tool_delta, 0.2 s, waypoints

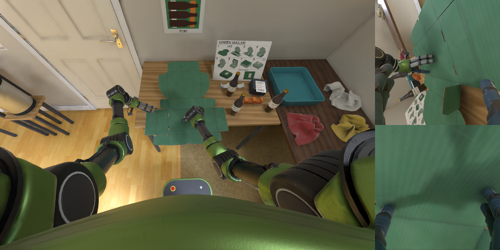R 50 894 534, -25 90 35, -85 -4 -53, 126, tips 0 -76 145, 12 75 146, -12 74 147. L -231 794 505, 84 54 -12, -45 80 40, 126, tips 0 75 145, 12 -74 147, -12 -74 147. Base. Camera 913, 2 89 45, 100 -2 0

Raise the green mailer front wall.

R507501509499501500492t500507503i500491503m500500500 L564515474514480474500t500499500i500500500m500500500 B500500500
